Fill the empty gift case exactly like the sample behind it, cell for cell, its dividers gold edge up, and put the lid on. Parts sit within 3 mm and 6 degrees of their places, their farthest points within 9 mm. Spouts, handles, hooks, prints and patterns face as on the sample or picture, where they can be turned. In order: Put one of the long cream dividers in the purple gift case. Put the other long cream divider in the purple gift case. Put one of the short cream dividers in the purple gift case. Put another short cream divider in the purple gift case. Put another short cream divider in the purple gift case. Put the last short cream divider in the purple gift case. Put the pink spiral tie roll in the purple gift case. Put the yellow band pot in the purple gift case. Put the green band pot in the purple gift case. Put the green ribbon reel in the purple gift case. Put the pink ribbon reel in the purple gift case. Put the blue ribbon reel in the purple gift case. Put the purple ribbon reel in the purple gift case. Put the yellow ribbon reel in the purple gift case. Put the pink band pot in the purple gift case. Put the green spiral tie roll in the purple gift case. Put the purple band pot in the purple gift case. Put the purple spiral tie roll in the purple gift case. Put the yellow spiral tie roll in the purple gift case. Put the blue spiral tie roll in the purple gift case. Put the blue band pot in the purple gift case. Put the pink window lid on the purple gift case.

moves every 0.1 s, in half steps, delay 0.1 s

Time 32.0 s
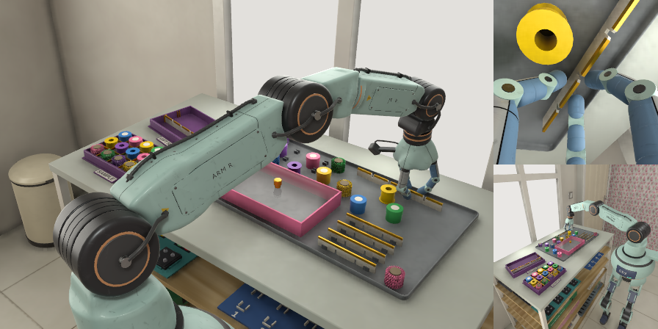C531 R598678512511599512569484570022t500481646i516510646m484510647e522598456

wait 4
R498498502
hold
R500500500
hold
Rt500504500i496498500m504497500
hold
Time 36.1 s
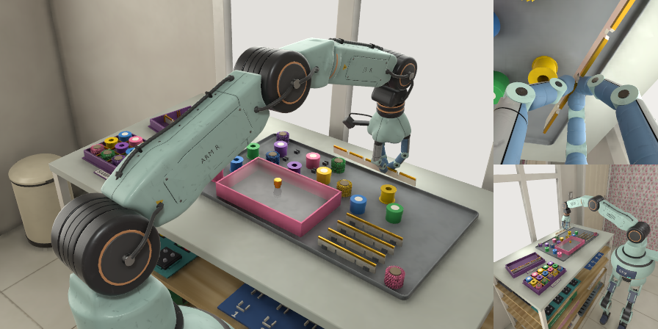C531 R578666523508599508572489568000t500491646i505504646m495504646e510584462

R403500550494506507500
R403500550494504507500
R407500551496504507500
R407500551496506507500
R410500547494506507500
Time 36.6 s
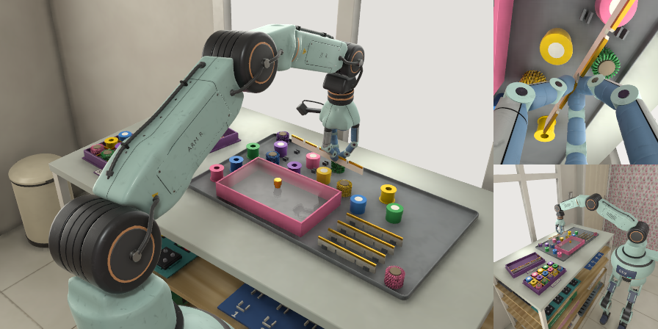C531 R554666535504600503576495565000t500491646i505504646m495504646e499581469

R417500543495504505500
R435500535497502503500
R456500523499502504500
R472500514
R488500506
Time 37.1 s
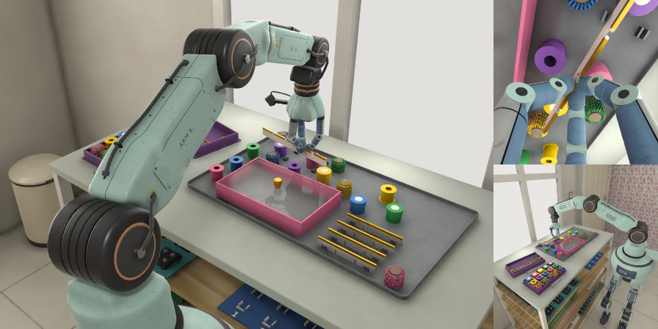C531 R536666545500600500578500563000t500491646i505504646m495504646e490582475

hold
hold
hold
B503500500
B511500500
B521501500
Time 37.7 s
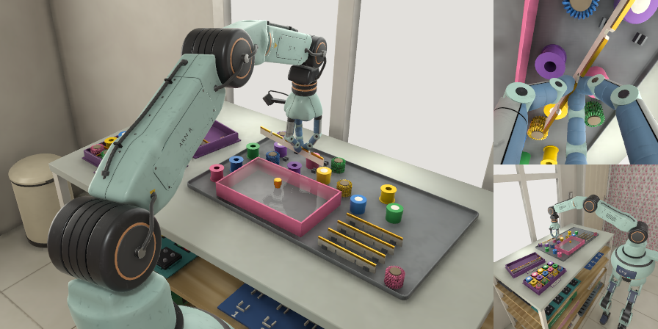C531 R535666545500600500578500563000t500491646i505504646m495504646e489582475

B532502500
B543502500
B551502500
R497502503 B557502500
B561502500
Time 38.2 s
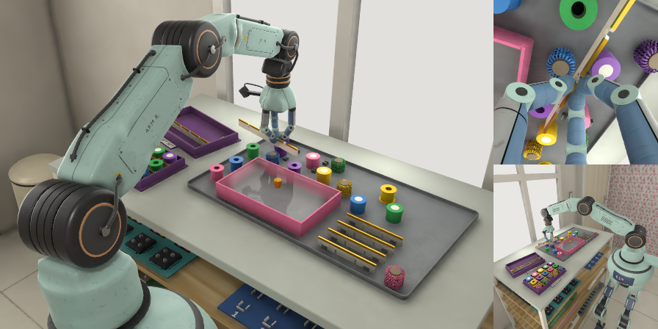C531 R518666559500600500578500563000t500491646i505504646m495504646e475582487

B565502500
B566503500
B564503500
B560502500
B555502499
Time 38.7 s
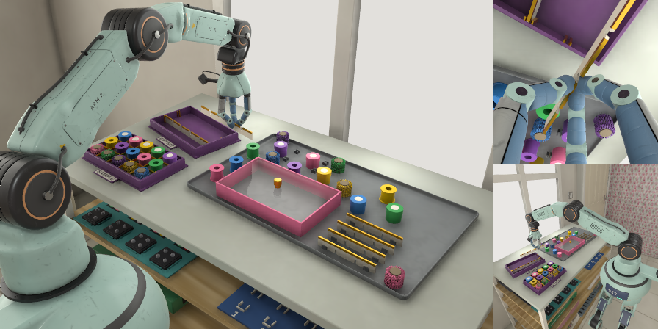C531 R490666582500600500578500563000t500491646i505504646m495504646e447582510

B549502499
B541502500
B532501501
B521501500
B510500500
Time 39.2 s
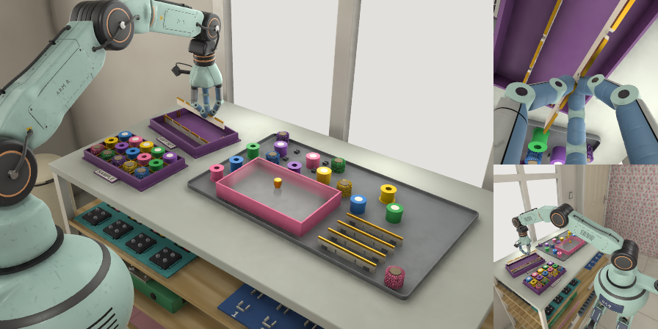C531 R472666597500600500578500563000t500491646i505504646m495504646e428582526

hold
hold
hold
hold
hold
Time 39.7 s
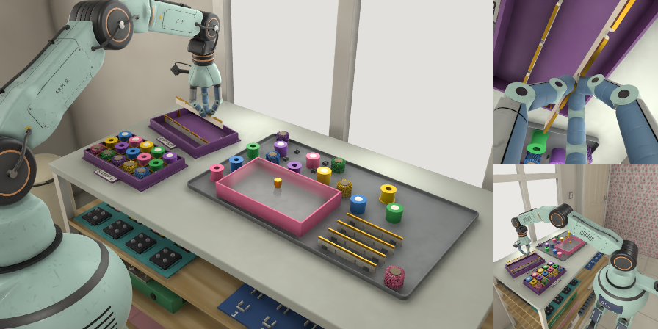C531 R472666597500600500578500563000t500491646i505504646m495504646e426582527

hold
hold
R501510496500502500500
R503520495498502498500
R503522495498502498500
R501522496
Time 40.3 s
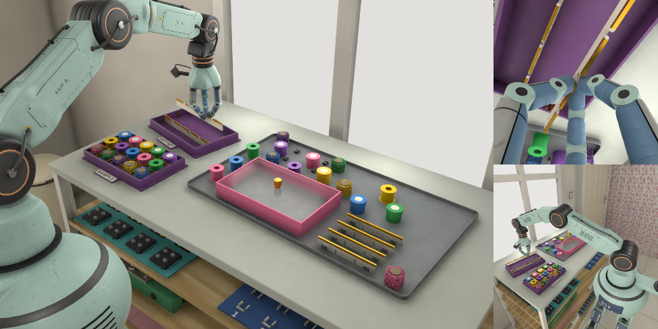C531 R472669597501600500578499562000t500491646i505504646m495504646e426582528

R500516498
R500512500498500500500
R498506502
R497504503
hold
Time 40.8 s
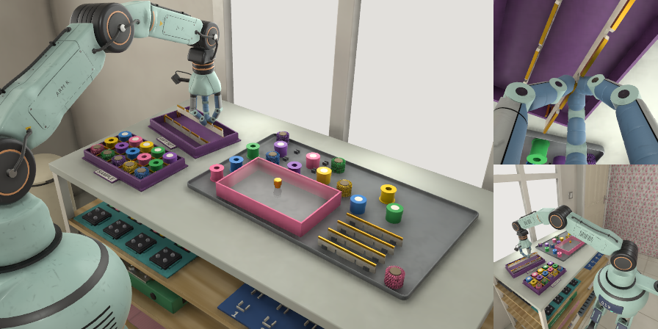C531 R472672597501600499579500562000t500491646i505504646m495504646e426584528

R500504500502500500500
R500506498
R500504498502502502500
R502502500
R500502500502500500500
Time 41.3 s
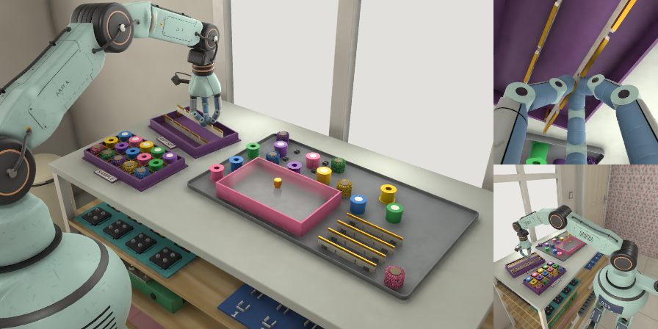C531 R472673597500600500579500561000t500491646i505504646m495504646e427584528

hold
hold
R500504500498500500500
R500510500496502499500
R500516500
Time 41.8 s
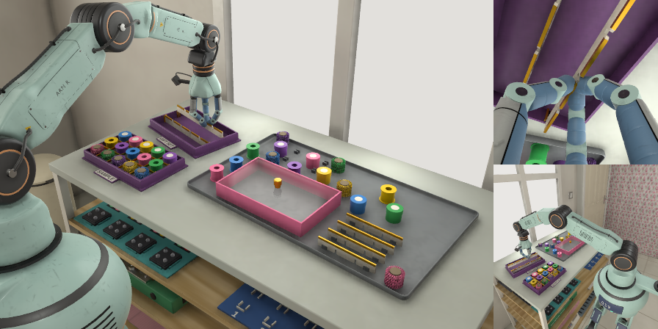C531 R472673596500600500579500561000t500491646i505504646m495504646e426584528

R500520500
R500524500
R500526500
R500522500
hold
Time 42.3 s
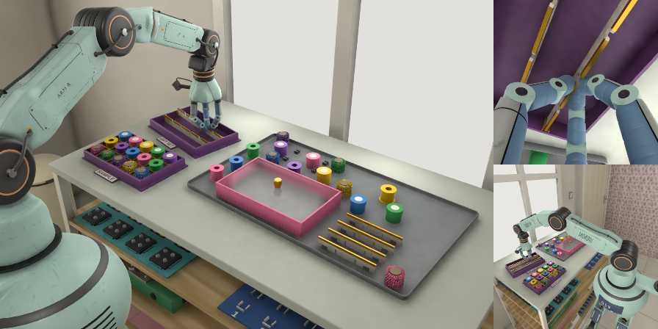C531 R472678597501600499579500561000t500491645i505504645m495504646e427586529

R500510498
R500500498
hold
hold
R500500500t500518489i478486482m523486482
Rt500506497i492495495m509495495
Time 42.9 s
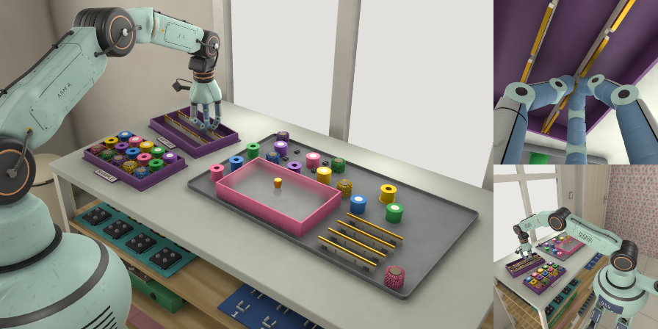C531 R472678596501600499580500561000t500491646i505504646m495504646e427586529

Rt500499500i501500500m499500500
Rt500497500i502501500m497502500
Rt500496499i504502499m496502499
Rt500491500i508504500m491504500
Ri509504501
Rt500496501i506503501
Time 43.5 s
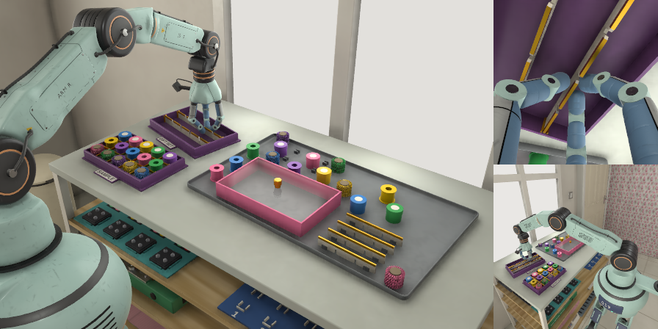C531 R472678596501600499579500561014t500482646i512507646m488508646e427586529

R500498500m497501501
R500490500t500501500i501501500
R500478498
R503458495500498500500
R508442490
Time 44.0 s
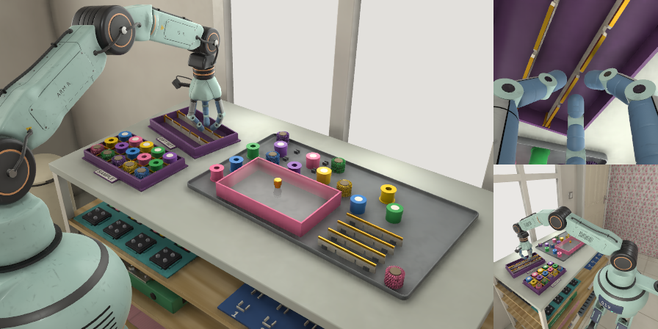C531 R472674596501600499579500561022t500481646i516510646m484509647e427585529

R521438470500498500500
R535444446500498500500
R549462427500496500500
R555482418500496500500
R558494415
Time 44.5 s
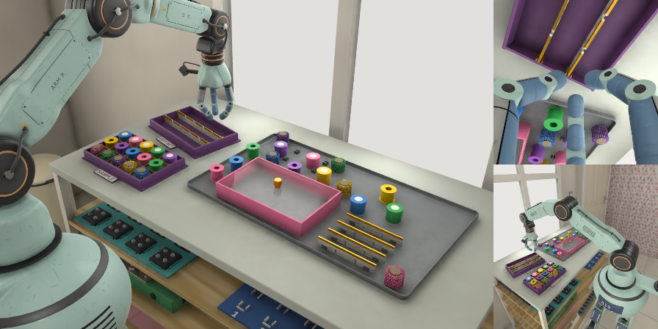C531 R481661583501600499578500563022t500481646i516510646m484509647e428573521

R558498413500498500500
R559500411500496500500
R557500410498496500500
R559500411498496500500
R559500411
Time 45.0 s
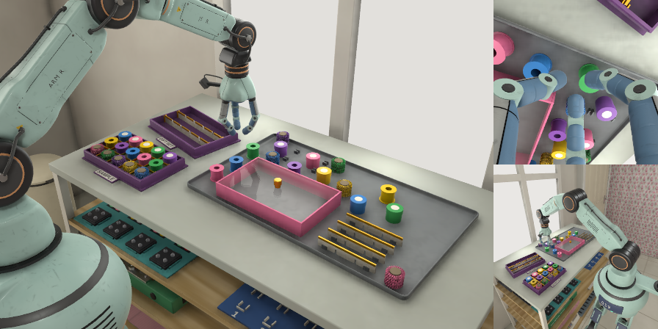C531 R498661556500600500575500566022t500481646i516510646m484509647e436564507

R559500409500496500500
R559500411
R559500411498496500500
R558500413
R556500414500496498500
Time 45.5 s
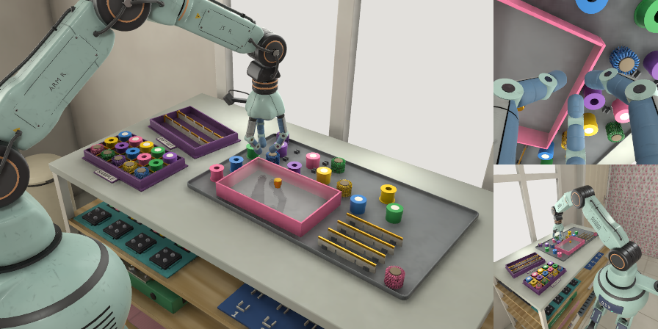C531 R513661534500600500573500568022t500481646i516510646m484509647e443562498

R559500411
R559500411500498500500
R559500411498496500500
R556500412498496500500
R556498412
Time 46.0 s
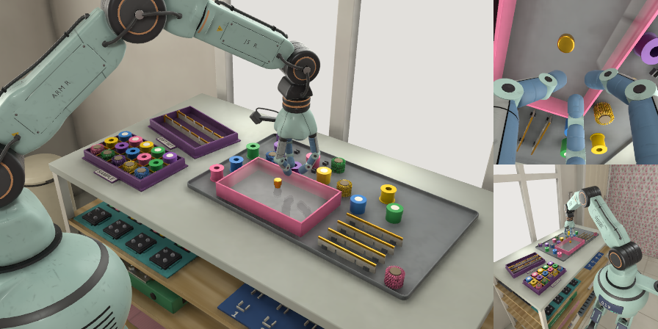C531 R529661510500600500571500570022t500481646i516510646m484509647e452564486

R559500411500496500500
R558502413
R559504409500496500500
R556508412
R556514412498496498500
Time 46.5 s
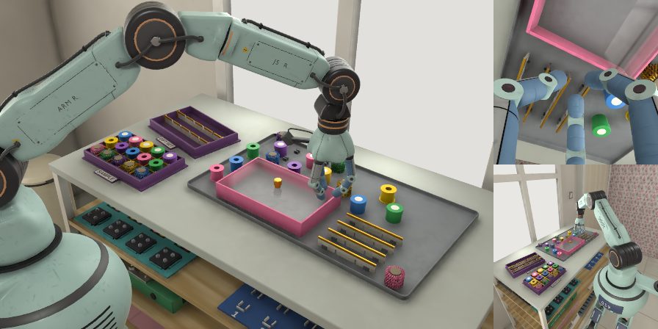C531 R545661485500600500569500573022t500481646i516510646m484509647e463571474

R553520418
R544530432500498500500
R532536450500498500500
R519532471
R506522491
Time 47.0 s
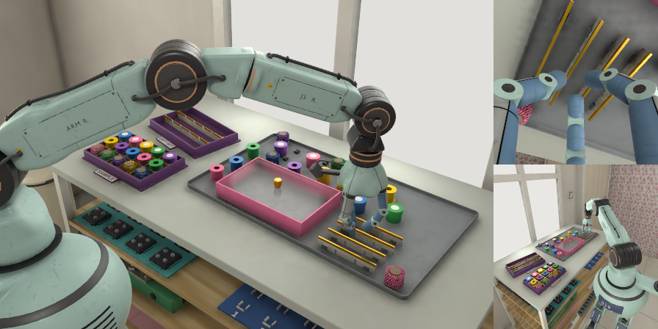C531 R557668467499600500567500574022t500481646i516510646m484509647e473584463

R502512498
hold
hold
hold
R498506502
R498514502
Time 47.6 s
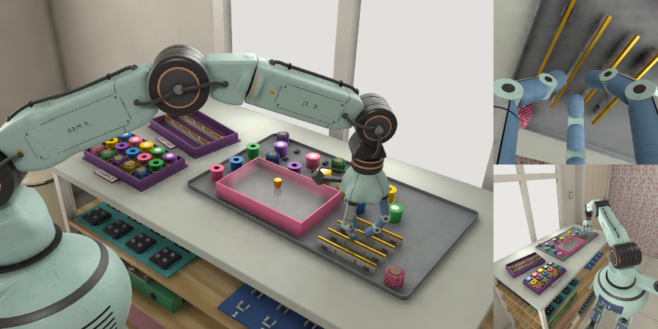C531 R557670466500600500567500574022t500481646i516510646m484509647e474586462

R500524502
R500530502500498500500
R500526502
R500516502
R500508500
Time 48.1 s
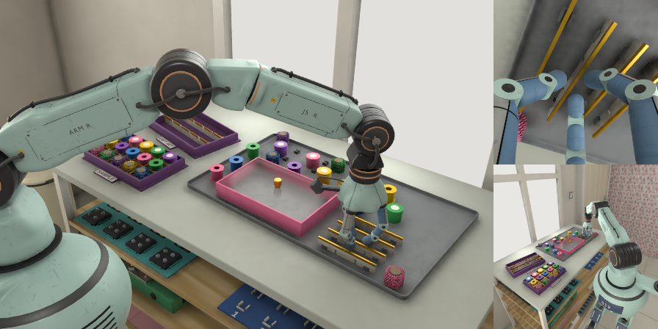C531 R557676467500600500566500575022t500481646i516510646m484509647e475589462

hold
hold
hold
Rt500504500i496498500m505497500
hold
Rt500504500i496497500m505497500
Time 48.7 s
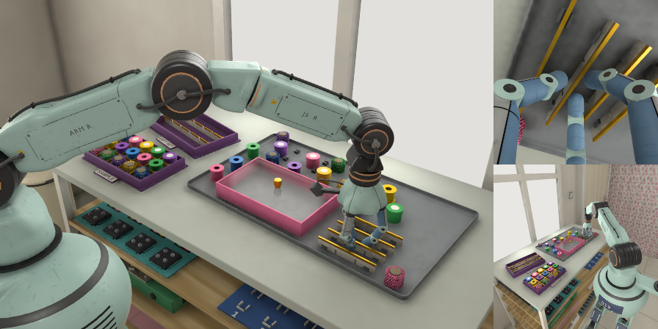C531 R557677467500600500566500575018t500483646i515509646m486508647e475589463

Rt500504500i496497500m505497499
Rt500504500i496497500m505497500
Rt500504500i496498500m505497500
Rt500505500i496498500m505497500
Rt500499500i495497500m500500499
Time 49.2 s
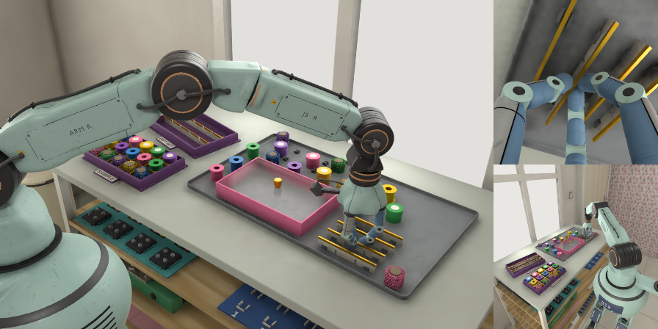C531 R557677467500600500566500575005t500488647i509505647m492505647e475589463

Ri495497500
Rt500507497i494496496m508494495
Rt500518491i483490486m521488486
Rt500525485i473484475m530483476
R500494500t500526483i471483473m531481472
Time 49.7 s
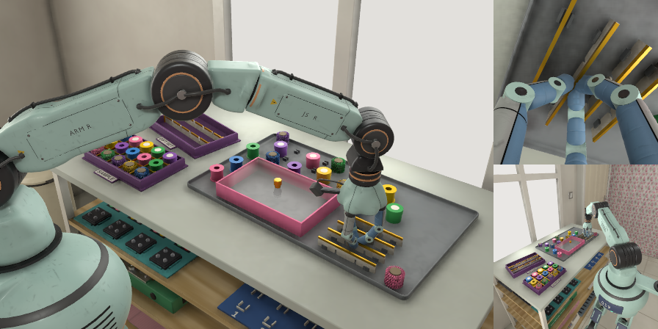C531 R557677467500600500566500575000t500490646i506504646m495504646e475589463

R500486500
R498468502500498500500m530482473
R497446505500494500500
R485432519500488500500
R470432541500482500500
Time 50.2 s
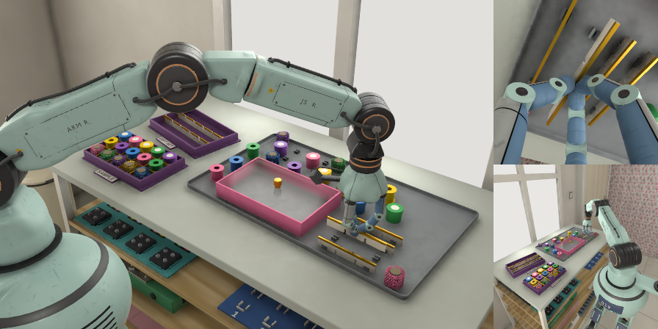C531 R556668467500600500564500577000t500491646i506504646m495504646e473585463

R457446562500478500500
R446468578500476500500
R438486587500476500500
R435496590500476502500
R438498587500476502500
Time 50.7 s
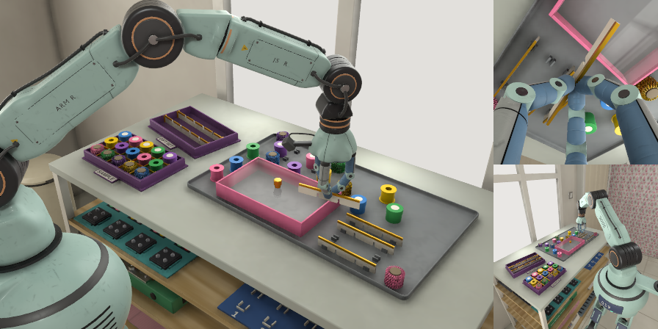C531 R542658487501600500546500589000t500491646i506504646m495504646e462570472

R437500588500474500500
R437500588502474500500
R435500590502476502500
R438500587500476502500
R440500587500476500500
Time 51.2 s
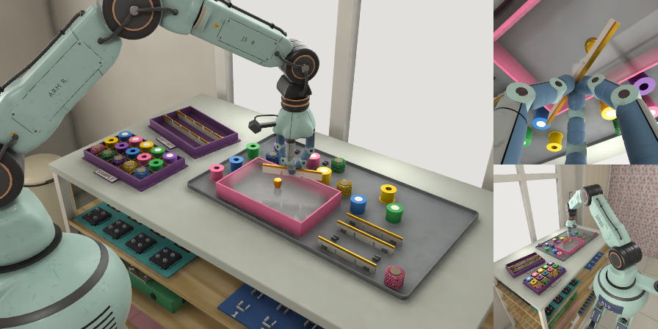C531 R525659511500600500524500597000t500491646i506504646m495504646e451562485

R437498590502476500500
R435500590502476500500
R435500588500476500500
R435500588500476500500
R437500588500476502500
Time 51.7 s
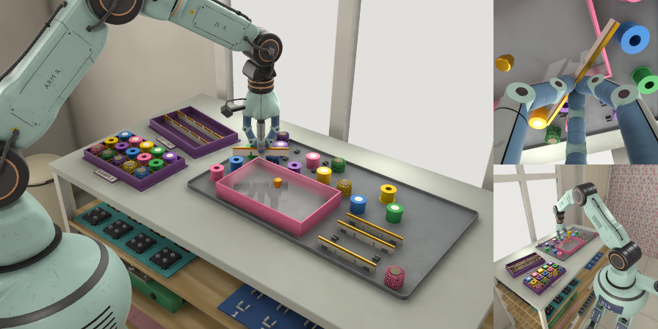C531 R507659535501600500501500600000t500491646i506504646m495504646e441559496

R438500587500476502500
R438500587502476500500
R438498587502476500500
R435500588502474500500
R435502588500476500500
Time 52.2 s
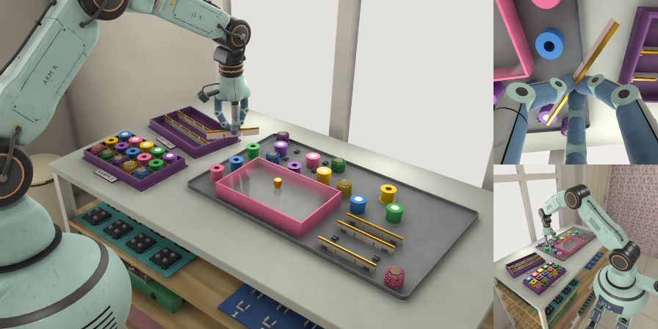C531 R488658561500600500475500597000t500491646i506504646m495504646e430561509

R437500588500476500500
R437500588502476500500
R436502586502476502500
R436504586502476500500
R438510585502476500500
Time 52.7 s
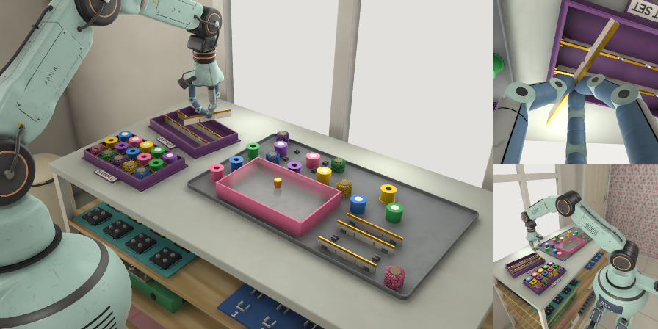C531 R472659583500600500456500590000t500491646i506504646m495504646e424566518

R438516585500476500500
R447526574500478500500
R456534560502482500500
R471534539502486500500
R487528520
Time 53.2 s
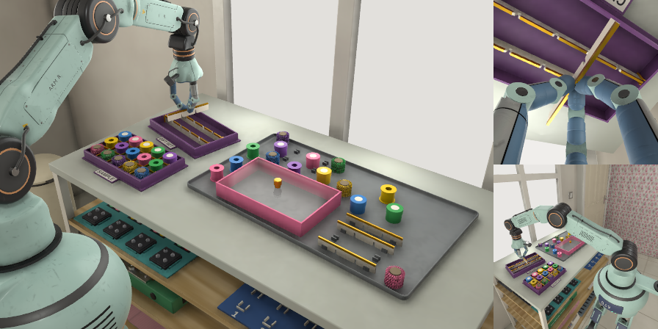C531 R458665603500600500439501579000t500491646i506504646m495504646e419579529

R496520507
R500508502
hold
hold
hold
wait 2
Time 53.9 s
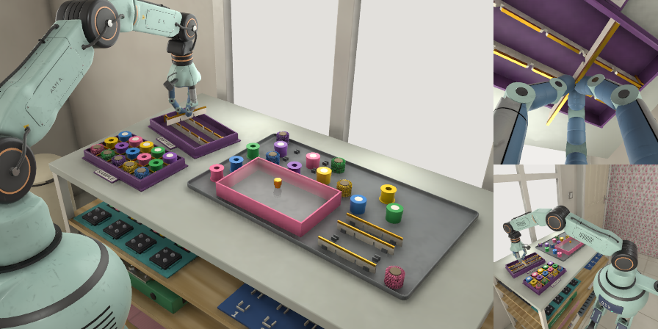C531 R457668605500600500437500578000t500491646i506504646m495504646e418582531

R502500498500498500500
hold
hold
hold
R500504500501502496500
R500508500501502494500
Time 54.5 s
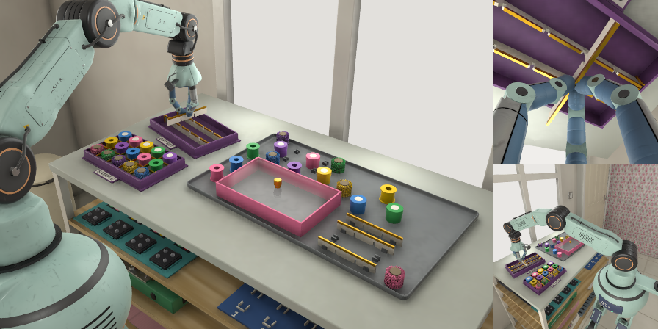C531 R457668605500600500437500577000t500491646i506504646m495504646e419582531

R498510500501502494500
R500510500501502494500
R500510500
R500508500
R498506500
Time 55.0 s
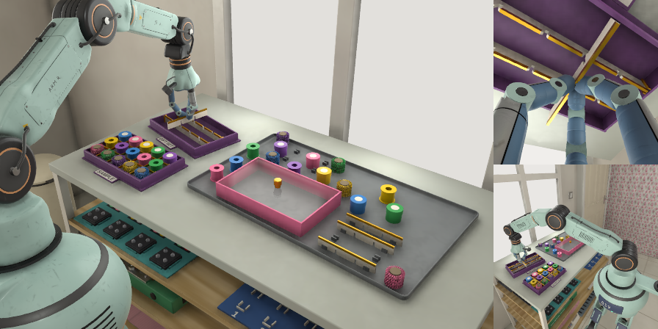C531 R457671605505600501438502579000t500491646i506504646m495504646e417581531

R497504497
hold
R500504500498500502500
R502506500497500503500
R502504500497500503500
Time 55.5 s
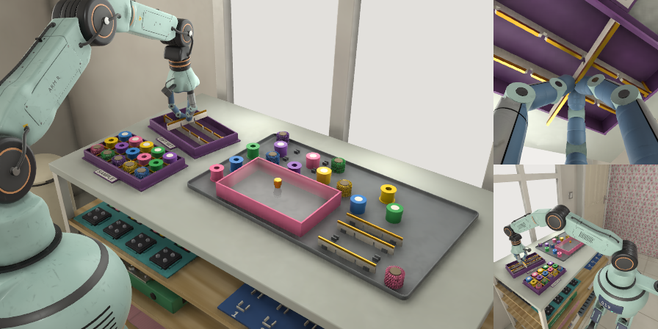C531 R457672604505600501438502579000t500491646i506504646m495504646e417582531

hold
R500502500
hold
hold
R500506502
R500512502
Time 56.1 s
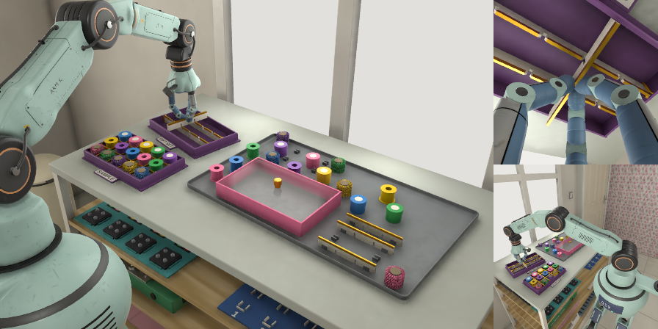C531 R457673604503600499438502579000t500491646i506504646m496504646e418583532

R500516500
R500518500
R500520500
R500520500
R500514500
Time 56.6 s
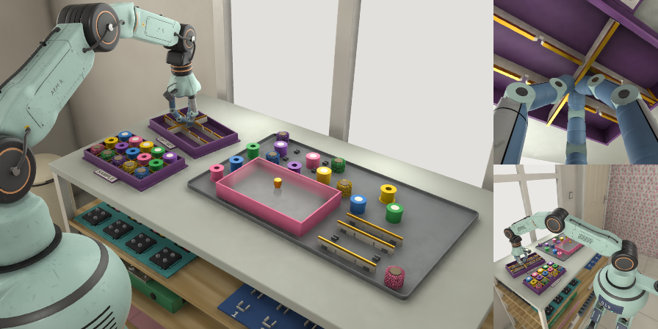C531 R457676605503600499438503579000t500491646i506504646m496504646e418585532

R500508500
R500504500
R500502500
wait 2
Rt500492500i501500501m498500501
Rt500491499
Rt500491498
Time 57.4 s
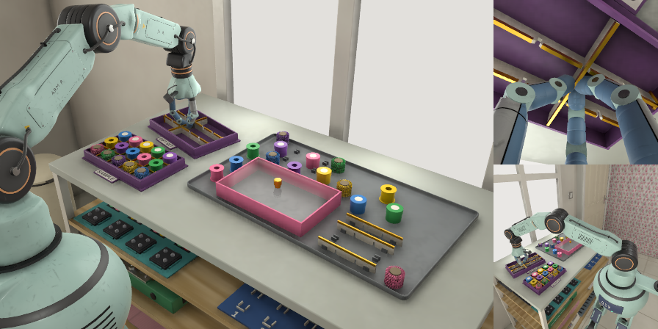C531 R457677605503600499438502578002t500487646i507504646m494504646e418586533

Rt500494499m499500500
Rt500500501
Rt500502502
Rt500503502
Rm499501501
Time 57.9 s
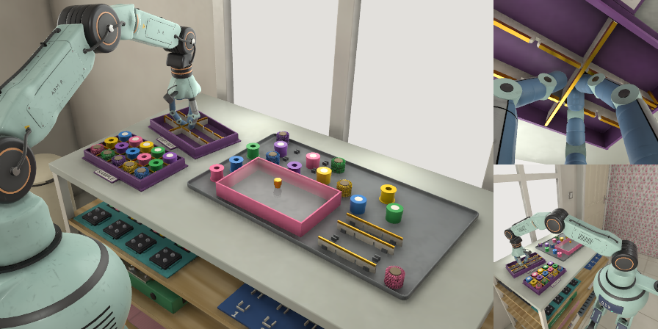C531 R457678604503600499438502578006t500482646i507504647m493504646e418586533

Rt500501500
hold
Rm499501501
Rm499502500
hold
R500498502
R497494503m500501500
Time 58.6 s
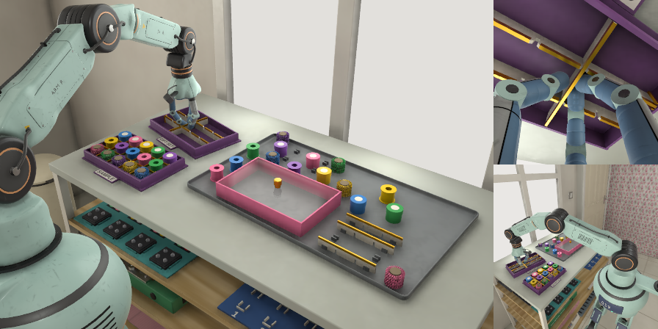C531 R457678604503600499438502579006t500484646i507504647m493505647e418586533

R497486503m501500500
R500480502m501499500
R500484500t500499500
hold
hold
